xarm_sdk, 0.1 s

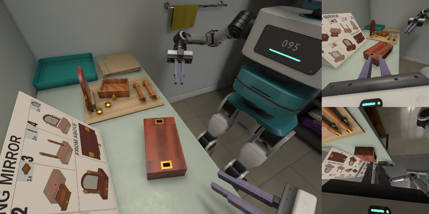R 336 -281 953, 51 71 -49, -80 59 3, 18. L 541 148 971, 20 -90 -39, -95 -27 15, 25. Base. Camera 762 167 1367, -42 -58 -70, -84 55 6
right.set_servo_cartesian([335.6, -281.4, 953.4, 176.0, 60.7, -130.0])
right.set_gripper_position(119)
left.set_servo_cartesian([541.5, 147.5, 971.1, 159.0, -65.3, -54.6])
left.set_gripper_position(163)
base.move(0.0, 0.0, 0.0)

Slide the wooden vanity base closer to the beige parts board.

right.set_servo_cartesian([381.4, -270.0, 913.3, 181.0, 54.7, -131.0])
right.set_gripper_position(2)
left.set_servo_cartesian([564.5, 125.3, 926.1, 169.7, -58.7, -60.6])
left.set_gripper_position(0)
base.move(-0.2, 0.0, 0.0)
